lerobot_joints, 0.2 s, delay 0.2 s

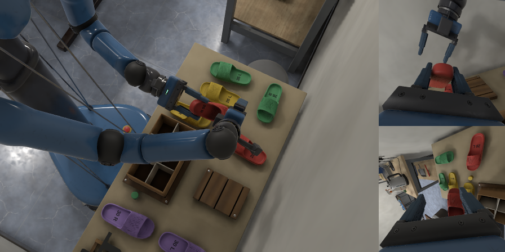R joints -22 44 76 38 -101 -145, 606 144 330, -2 65 -76, 1 -76 -65, 84. L joints -23 -22 131 136 29 11, 499 122 318, 100 -5 -4, -7 -87 -49, 48. Torso joints 745. Base. Camera 650 -255 1367, -14 28 -95, 89 45 0
{"right_j1.pos": -22.1, "right_j2.pos": 44.0, "right_j3.pos": 76.1, "right_j4.pos": 37.9, "right_j5.pos": -100.6, "right_j6.pos": -144.7, "right_grip.pos": 89, "left_j1.pos": -22.6, "left_j2.pos": -21.6, "left_j3.pos": 131.0, "left_j4.pos": 136.4, "left_j5.pos": 29.3, "left_j6.pos": 11.3, "left_grip.pos": 51, "t1.pos": 744.6, "forward.pos": 0.0, "left.pos": 0.0, "turn_left.pos": 0.0}

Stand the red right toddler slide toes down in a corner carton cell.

{"right_j1.pos": -22.0, "right_j2.pos": 44.0, "right_j3.pos": 76.0, "right_j4.pos": 38.0, "right_j5.pos": -100.7, "right_j6.pos": -144.8, "right_grip.pos": 89, "left_j1.pos": -29.3, "left_j2.pos": -20.5, "left_j3.pos": 134.4, "left_j4.pos": 140.8, "left_j5.pos": 47.5, "left_j6.pos": 18.0, "left_grip.pos": 48, "t1.pos": 744.6, "forward.pos": 0.0, "left.pos": 0.0, "turn_left.pos": 0.0}
